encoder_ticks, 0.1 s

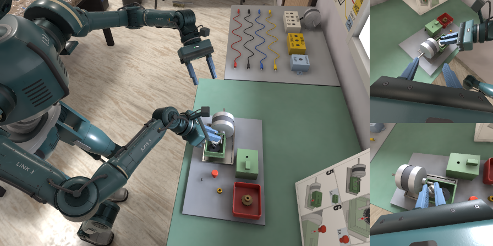R joints 68 17 -82 85 35 -56 -129, 599 37 842, 65 33 -69, 45 -89 0, 15. L joints 54 55 -45 101 -92 63 -21, 544 201 943, 41 -59 -70, -82 -57 0, 60. Torso joints 330. Base. Camera 635 -497 1531, -16 63 -76, 98 18 -5
2824,2241,1111,3020,2442,1413,585,15,2665,2676,1532,3197,1004,2769,1810,60,330,0,0,2048

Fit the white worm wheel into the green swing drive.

2823,2241,1110,3020,2440,1414,586,25,2666,2676,1532,3197,1004,2769,1810,60,330,0,0,2048
